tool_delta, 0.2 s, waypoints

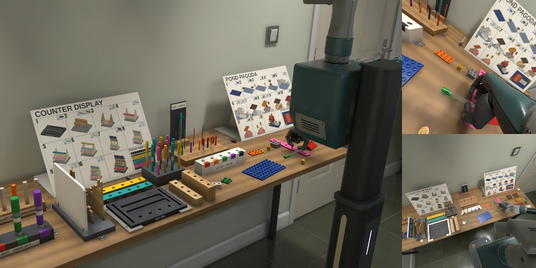R 425 760 1786, -7 100 -4, -64 -1 77, 10, tips 17 29 107, 18 65 108, 7 43 74, -10 41 65, -22 40 58. Base. Camera 785, 1 37 93, 100 -4 0

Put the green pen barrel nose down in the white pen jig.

R499501501500483500501t500499500i500500500m500500500r500499501l500500501 B500500500
